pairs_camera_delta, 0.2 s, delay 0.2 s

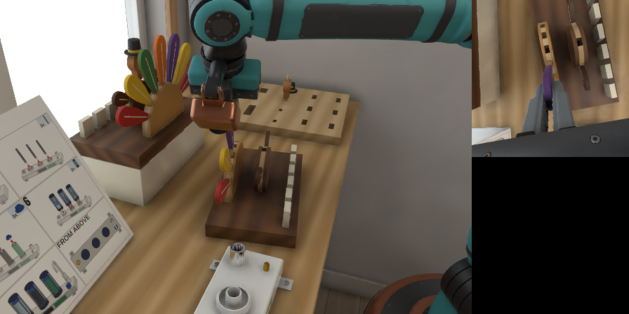R -13 -71 774, 4 61 79, 99 10 -14, 7. Base. Camera 554, 3 -86 -51

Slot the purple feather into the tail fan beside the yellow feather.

position x=+0 y=+7 z=+9 grip=-7 | base forward=+0 left=+0 turn_left=+0.0
